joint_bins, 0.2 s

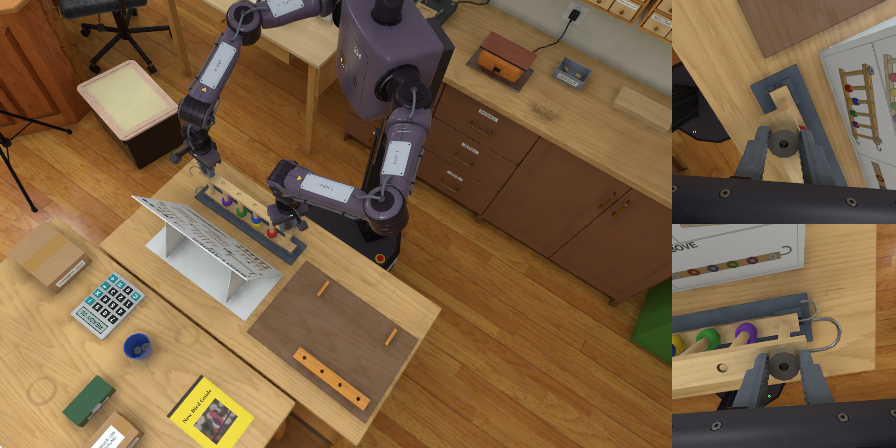R joints 86 0 -111 49 -71 11 -66, 584 -28 1023, 0 0 -100, 46 -89 -1, 29. L joints 84 57 -105 111 -72 -11 55, 410 247 1023, 0 0 -100, 100 5 0, 29. Torso joints 922. Base. Camera 641 887 2326, -25 -40 -88, -92 38 9

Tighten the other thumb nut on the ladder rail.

122 129 141 124 122 116 206 1 135 127 119 129 133 130 45 0 128 128 128 128
